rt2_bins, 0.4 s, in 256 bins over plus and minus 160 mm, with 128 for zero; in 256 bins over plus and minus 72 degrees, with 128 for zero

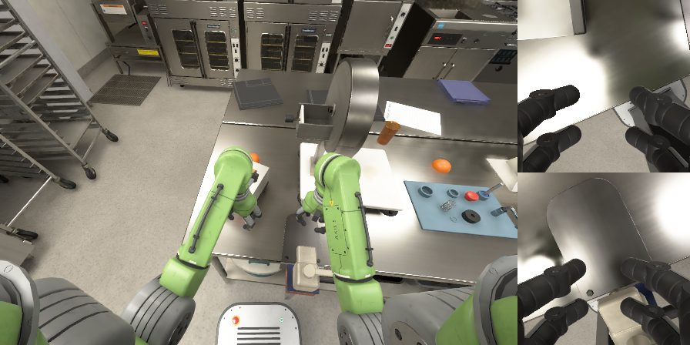R 374 -169 158, 0 0 -100, -50 -87 0, 27, tips 18 -21 147, 18 22 147, -18 22 147, -18 -21 147. L 387 54 163, 0 0 -100, -55 -83 0, 38, tips 19 27 147, 18 -27 147, -18 -26 147, -18 27 147. Base. Head 0 53. Camera 106 5 766, 60 -1 -80, -1 -100 0

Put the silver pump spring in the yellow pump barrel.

0 128 127 128 128 128 128 201 128 128 128 128 128 128 128 128 128 128 128 128 128 128 128 128 128 128 178 128 128 128 128 128 128 128 128 128 128 128 128 125 81 126 128 128
